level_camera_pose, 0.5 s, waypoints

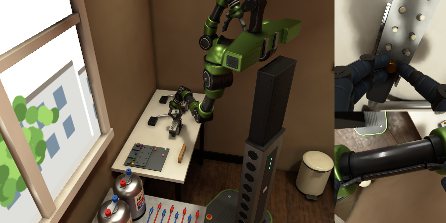R 374 635 1704, 0 100 0, -71 0 71, 126, tips 0 -75 146, 12 74 147, -12 74 147. L 1 1305 1761, 3 100 0, -100 3 3, 10, tips 0 18 145, 12 -8 146, -12 -10 146. Base. Camera 2261, -3 58 82, 100 5 0
R593659676500600500429500571126t500500500i500500500m500500500 L500826690503600500400503503010t500500500i500500500m500500500 B500500500

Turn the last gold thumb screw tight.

L500827691501600503462503408003t500495500i500502501m500504500
